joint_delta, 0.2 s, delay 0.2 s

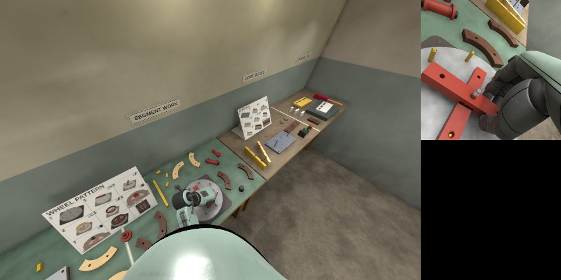R joints -13 -11 120 -37 -97 67, 437 -35 66, -1 -1 -100, 46 -89 1, 19, tips 18 37 148, 31 74 150, 8 76 150, -14 51 68. Torso joints 763. Base. Head -9 45. Camera 109 -12 896, 70 -11 -71, -15 -99 0

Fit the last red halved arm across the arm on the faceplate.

R500496471502523517485t503522494i498488496m499491497r500500500 T499 B500500500
